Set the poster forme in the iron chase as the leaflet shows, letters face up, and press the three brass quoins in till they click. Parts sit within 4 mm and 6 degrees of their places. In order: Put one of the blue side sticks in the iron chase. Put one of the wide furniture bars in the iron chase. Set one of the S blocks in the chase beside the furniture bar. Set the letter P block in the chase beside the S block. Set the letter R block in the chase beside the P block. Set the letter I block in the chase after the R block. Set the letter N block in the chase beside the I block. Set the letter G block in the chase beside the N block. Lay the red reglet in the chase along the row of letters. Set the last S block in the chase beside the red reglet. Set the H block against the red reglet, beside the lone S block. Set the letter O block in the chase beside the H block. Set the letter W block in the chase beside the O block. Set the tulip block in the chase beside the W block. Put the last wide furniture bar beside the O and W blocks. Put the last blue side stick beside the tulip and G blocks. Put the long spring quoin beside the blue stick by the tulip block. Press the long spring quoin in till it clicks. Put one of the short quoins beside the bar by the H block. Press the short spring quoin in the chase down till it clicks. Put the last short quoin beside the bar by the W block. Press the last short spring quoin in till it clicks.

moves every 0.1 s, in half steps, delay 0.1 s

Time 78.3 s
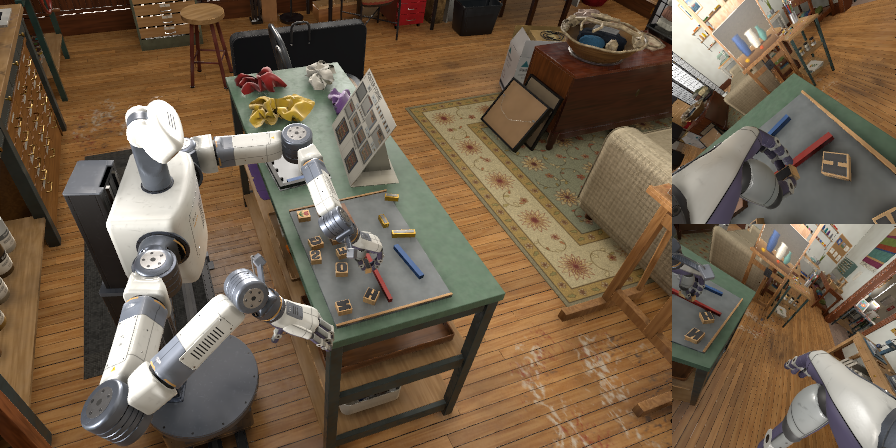C544 R494745411500600500600500508096t515488623i521606624m504606625r487607622l472604602e413729358 L537790509501600499409501459014t515467624i523438625m506438625r490457555l478458551e482729576

L463502588502424503500e495498519
L463502588501424502500e494504522
L463504588501426502500e493484520
L463504588502426503500e490460519
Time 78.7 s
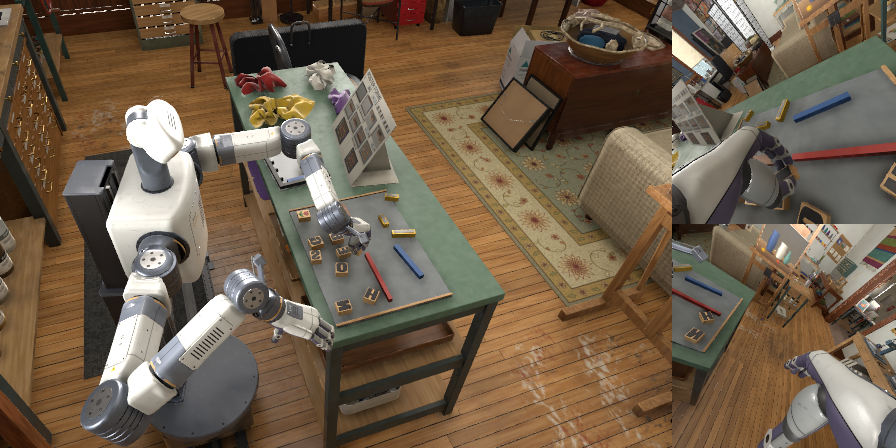C544 R494745411500600500600500508096t515488623i521606624m504606625r487607622l472604602e413729358 L530790527501600499442500419014t515467624i523438625m506438625r490457555l478458551e480727581

L463500588502424503500e488446519
L463500588501424502500e487444517
L462500589499424503500e483444522
L463500591499422503500e481458527
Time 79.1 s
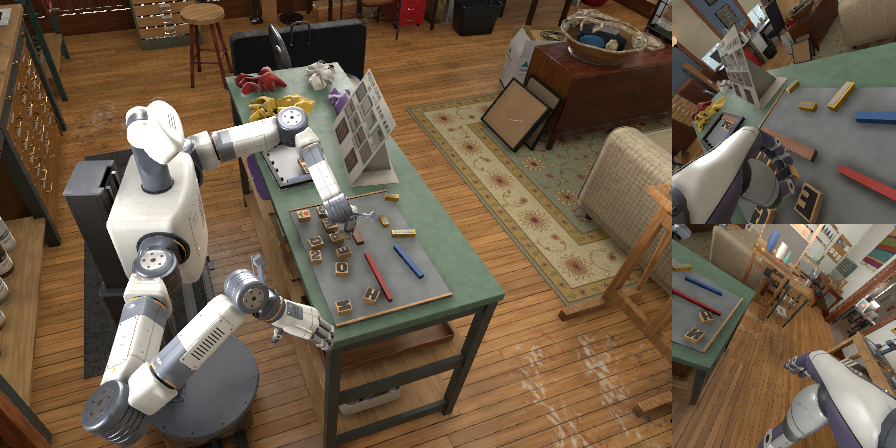C544 R494745411500600500600500508096t515488623i521606624m504606625r487607622l472604602e413729358 L523790544501600500489500401014t515467624i523438625m506438625r490457555l478458551e477716586

L464500590499422503500e479484540
L464502590499424503500e478490543
L463502588499426503500e475488545
L465500587501426502500
